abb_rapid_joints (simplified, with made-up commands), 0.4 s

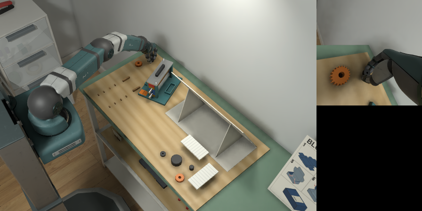R joints -28 90 40 12 -8, 713 359 26, 5 -7 -100, 82 57 0, 18, tips 15 29 124, 21 63 125, 4 61 125. Torso joints 855. Base. Camera -48 -895 1467, 33 52 -78, 83 -56 -2
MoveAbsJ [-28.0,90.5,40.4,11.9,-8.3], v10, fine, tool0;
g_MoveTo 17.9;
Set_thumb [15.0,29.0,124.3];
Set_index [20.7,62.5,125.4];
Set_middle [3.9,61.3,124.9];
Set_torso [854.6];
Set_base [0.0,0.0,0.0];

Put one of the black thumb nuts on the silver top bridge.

MoveAbsJ [-28.0,87.8,43.4,11.5,-8.4], v40, fine, tool0;
g_MoveTo 3.0;
Set_thumb [16.7,42.0,121.2];
Set_index [20.3,53.7,122.6];
Set_middle [4.8,56.7,122.9];
